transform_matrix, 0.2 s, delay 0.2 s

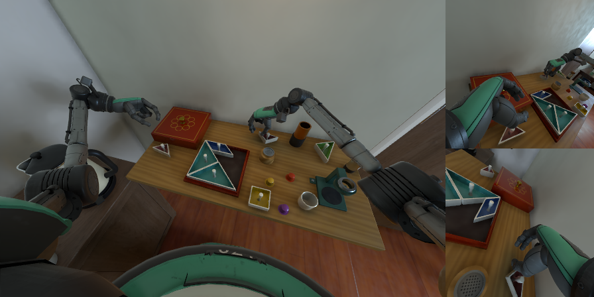R 591 -79 82, -1 1 -100, 45 89 1, 27, tips 15 26 124, 24 68 125, 6 68 125, -10 40 66, -22 39 60. L 506 341 173, -33 -75 -57, -92 40 0, 30, tips 15 -24 124, 23 -69 125, 7 -69 126, -10 -41 66, -21 -39 59. Base. Head 8 48. Camera 95 11 543, 63 9 -77, 13 -99 -1
right matrix: -0.892 0.453 -0.009 0.591 0.453 0.892 0.012 -0.079 0.014 0.007 -1.000 0.082; gripper: 0.027; thumb: 0.015 0.026 0.124; index: 0.024 0.068 0.125; middle: 0.006 0.068 0.125; ring: -0.010 0.040 0.066; little: -0.022 0.039 0.060
left matrix: -0.229 -0.917 -0.325 0.506 -0.523 0.398 -0.754 0.341 0.821 -0.002 -0.571 0.173; gripper: 0.030; thumb: 0.015 -0.024 0.124; index: 0.023 -0.069 0.125; middle: 0.007 -0.069 0.126; ring: -0.010 -0.041 0.066; little: -0.021 -0.039 0.059
base: 0.000 0.000 0.000
head: 0.132 0.840

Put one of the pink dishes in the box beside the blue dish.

right matrix: -0.936 0.351 -0.009 0.614 0.351 0.937 -0.001 -0.132 0.008 -0.004 -1.000 0.076; little: -0.021 0.039 0.059
left thumb: 0.015 -0.025 0.124; ring: -0.010 -0.041 0.065
